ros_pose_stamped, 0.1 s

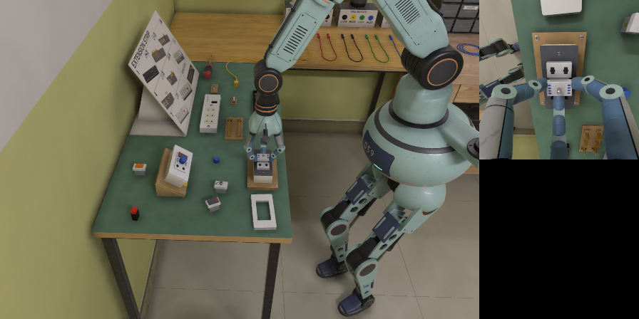R 421 -66 868, 1 6 -100, 62 -78 -4, 26, tips 0 -27 146, 24 13 146, -9 5 145. Base. Camera 797 735 1628, -26 -70 -66, -94 34 2
pose: {position: {x: 0.4212, y: -0.0662, z: 0.8676}, orientation: {x: -0.945, y: -0.327, z: -0.014, w: 0.026}}
gripper: {position: 0.0264}
thumb: {thumb_x: 0.0000, thumb_y: -0.0266, thumb_z: 0.1463}
index: {index_x: 0.0238, index_y: 0.0131, index_z: 0.1462}
middle: {middle_x: -0.0086, middle_y: 0.0049, middle_z: 0.1451}
base: {forward: 0.0000, left: 0.0000, turn_left: 0.000}

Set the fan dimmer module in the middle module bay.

pose: {position: {x: 0.4212, y: -0.0662, z: 0.8606}, orientation: {x: -0.945, y: -0.327, z: -0.014, w: 0.026}}
gripper: {position: 0.0112}
thumb: {thumb_x: 0.0010, thumb_y: -0.0125, thumb_z: 0.1413}
index: {index_x: 0.0098, index_y: -0.0007, index_z: 0.1383}
middle: {middle_x: -0.0007, middle_y: 0.0010, middle_z: 0.1411}
